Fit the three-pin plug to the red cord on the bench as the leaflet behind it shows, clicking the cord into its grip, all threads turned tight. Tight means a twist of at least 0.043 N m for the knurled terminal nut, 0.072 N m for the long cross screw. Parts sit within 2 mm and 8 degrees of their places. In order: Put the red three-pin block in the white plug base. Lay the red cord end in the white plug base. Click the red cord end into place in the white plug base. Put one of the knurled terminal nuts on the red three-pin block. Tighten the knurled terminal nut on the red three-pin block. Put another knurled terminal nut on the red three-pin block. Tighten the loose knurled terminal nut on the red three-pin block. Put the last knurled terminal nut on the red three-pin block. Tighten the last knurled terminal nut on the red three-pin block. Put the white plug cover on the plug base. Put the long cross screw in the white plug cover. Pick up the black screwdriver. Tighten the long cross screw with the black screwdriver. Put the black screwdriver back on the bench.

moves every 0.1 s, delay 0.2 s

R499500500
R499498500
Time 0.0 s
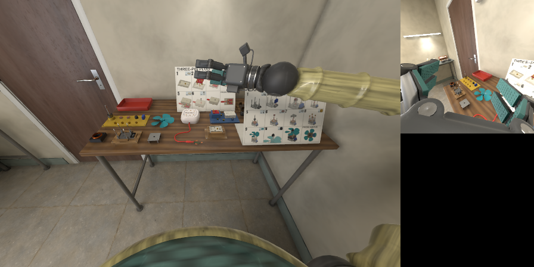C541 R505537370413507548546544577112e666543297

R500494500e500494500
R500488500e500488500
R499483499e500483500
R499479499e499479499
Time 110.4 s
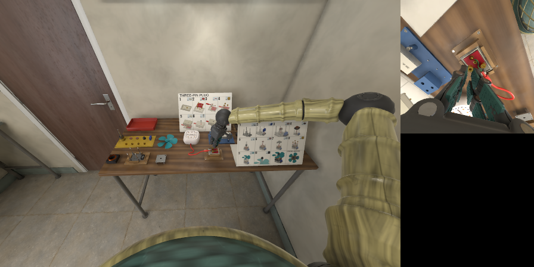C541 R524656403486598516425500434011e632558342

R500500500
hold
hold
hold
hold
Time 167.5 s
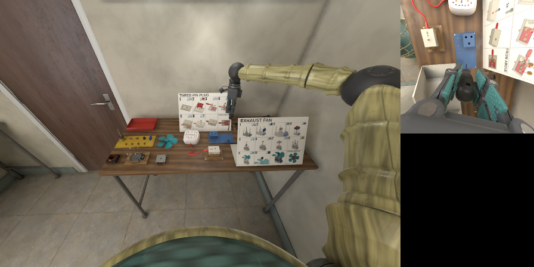C541 R548613437500600500523500597031e622539343

R474499480500444500500
R477500477499445500500
R481500474499445500500
R485500470499444500500
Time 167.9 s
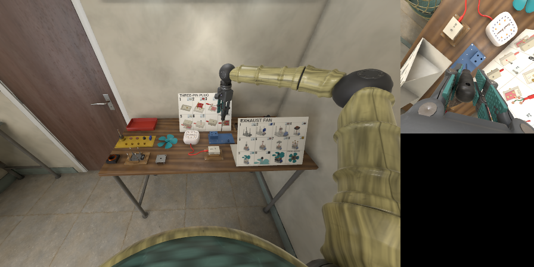C541 R535613431500600500444500583031e620542345

R488499467500444500500
R491499464500445500500
R491499462499445500500
R492500463499445499500e513508494
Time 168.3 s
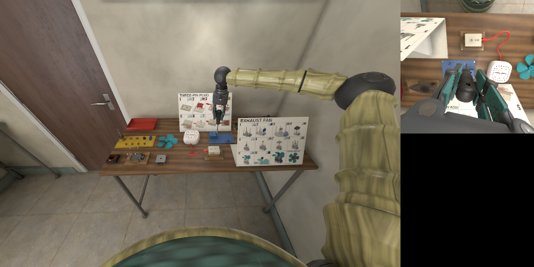C541 R528613418500600500401500514031e623544344

R493503465499448499500
R494505470499455500500
R496506481499473500500
R498506493499489500500
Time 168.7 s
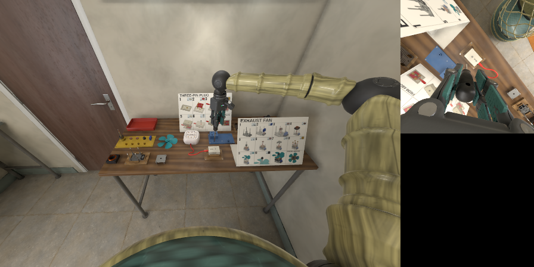C541 R525614401500600500426501433031e629548341

R499505499
hold
hold
hold
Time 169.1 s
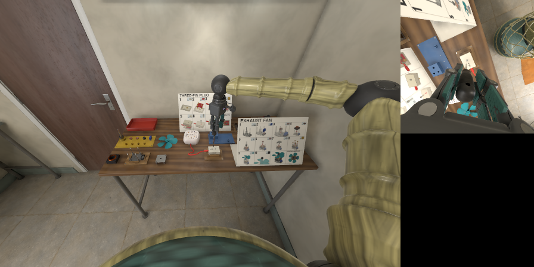C541 R524616398500600499439500421031e630548341

hold
hold
hold
R501500498
R503501497
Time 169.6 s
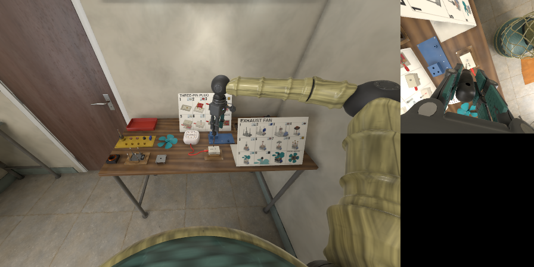C541 R524616398500600499439500421031e630548341

R506502496
R507503495
R505504496
R502505498
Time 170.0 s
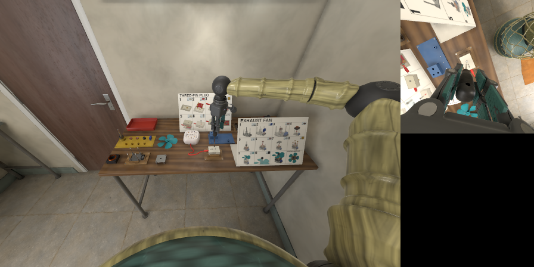C541 R526617397500600499439500421031e631549340

R499505500
R499504500
hold
hold
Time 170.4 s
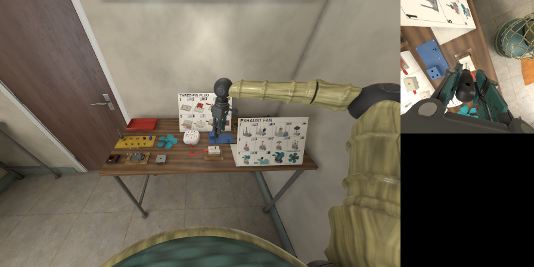C541 R527619396500600500439500421031e632550339

hold
R498503499500519500500
R496503498500539500500
R495503499500548500500e496497502
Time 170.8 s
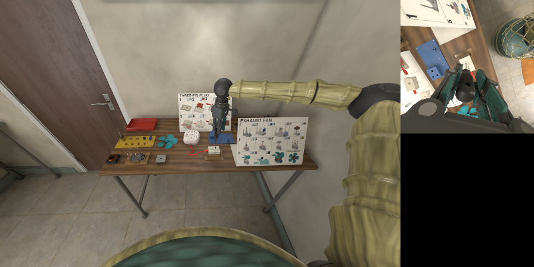C541 R527619396500600500439500421031e632550339

R495504500500550500500
R496504500500552500500
R496504501500553500500
R496504502501553500500
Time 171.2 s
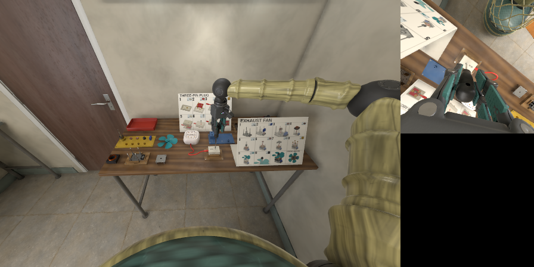C541 R525619396501600499404500473031e631547340

R496504503501553500500e496495501
R496504503500553500500
R497504504500554500500
R498504504501554500500
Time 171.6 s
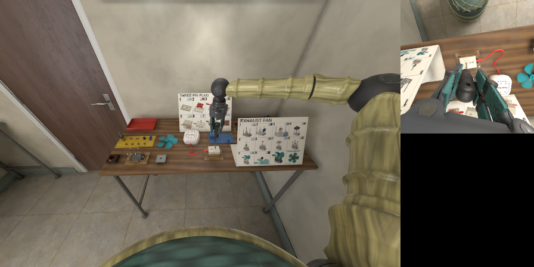C541 R524619396500600499412501548031e629543340

R499504504501553500500
R500503505501553500500e497494500
R501504505501554500500
R502504505501554500500
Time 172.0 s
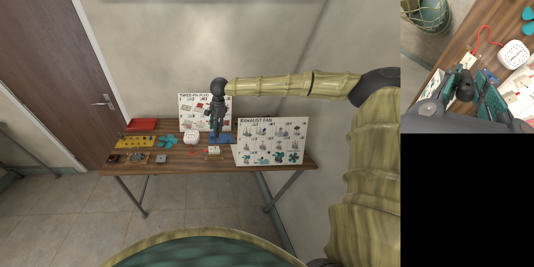C541 R523619398500600499472501596031e626539341

R502504504501553500500
R503504503501553499500
R503504503501554499500
R504504502500554499500
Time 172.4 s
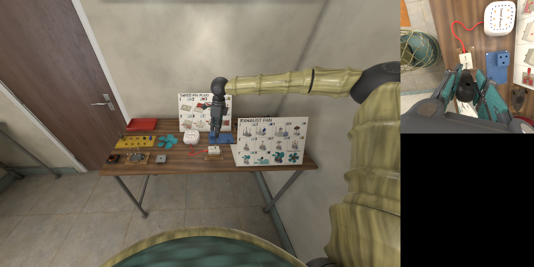C541 R523619399499600499548501588031e625536340

R505504501500553499500e498491497
R505504500500553499500e499491496
R505504499500554499500e497489496
R504504499500554499500
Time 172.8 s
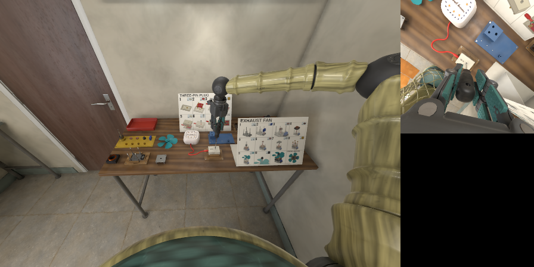C541 R525619400499600499596501529031e624531338

R503504498500552499500
R502504498500545499500
R502504498500534499500
R501504499500520499500
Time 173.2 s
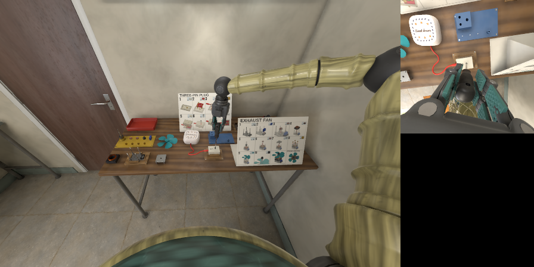C541 R527619400499600500588501453031e623525336

hold
hold
hold
R500500500500495499500
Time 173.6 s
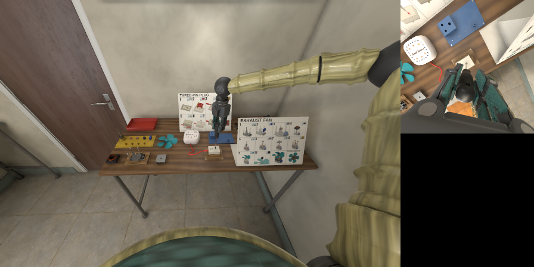C541 R527619399499600500568500427031e622522335

R500496500500489499500
R499494500500481499500
R498495501500473500500
R496498502500463500500e506513504
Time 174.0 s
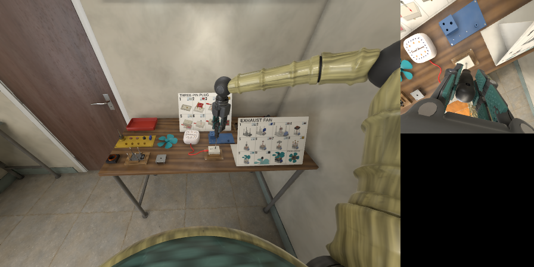C541 R527618399500600500574500433031e622522335

R496499502500456500500
R496500502500451500500
R495500501500448500500
R494499500500446500500
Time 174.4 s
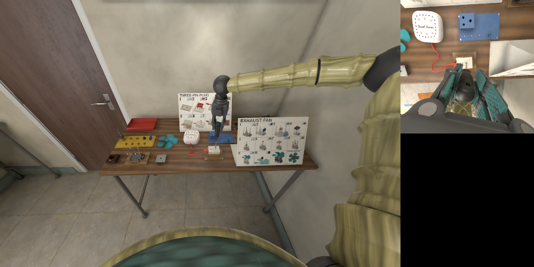C541 R526617400500600500598500478031e623526336

R494499499500446500500
R495500499500446500500
R495500498500446500500e503515505
R496500497499446500500
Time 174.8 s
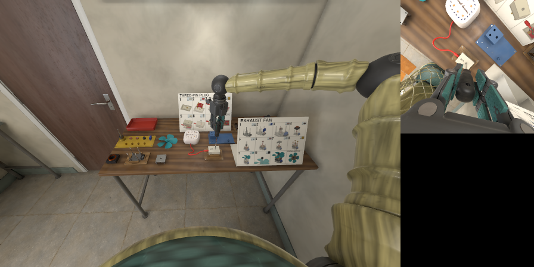C541 R524617400500600500584500553031e624531338

R496499497499446500500
R497499497500446500500
R498499496500446500500
R499500495500446500500
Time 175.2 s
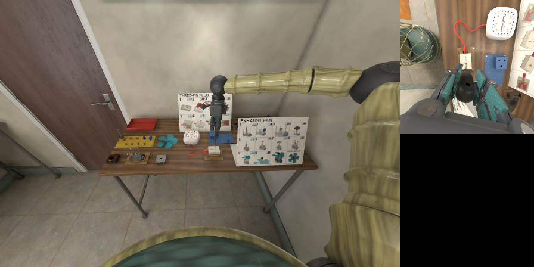C541 R522617399500600499520501598031e625537340

R500500496500446500500e505512501
R501499496500447500500e506512500
R501500497500448499500e504511501
R502499497500448499500
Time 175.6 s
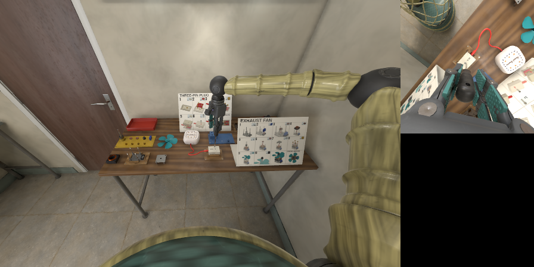C541 R522617397500600500444500583031e627541340

R502500498500448500500
R503499499500449500500
R503499500500449499500
R503499500500448499500
